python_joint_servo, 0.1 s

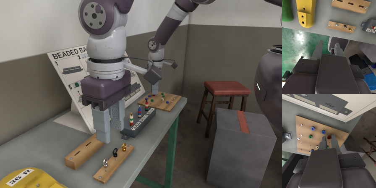R joints 7 55 27 62 0 35 -37, 536 -248 34, 1 0 -100, 50 -87 0, 18. L joints 13 20 31 100 0 28 -13, 416 269 159, 1 0 -100, 0 -100 0, 40. Torso joints 759. Base. Camera 206 540 389, 42 -82 -40, -89 -46 1
right.servo_j([0.124, 0.960, 0.480, 1.088, -0.001, 0.605, -0.643])
right.gripper.move(0.018)
left.servo_j([0.222, 0.355, 0.534, 1.753, 0.001, 0.487, -0.222])
left.gripper.move(0.040)
torso.move(0.759)
base.move(0.000, 0.000, 0.000)

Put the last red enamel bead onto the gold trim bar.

right.servo_j([0.122, 0.987, 0.479, 1.070, -0.001, 0.595, -0.641])
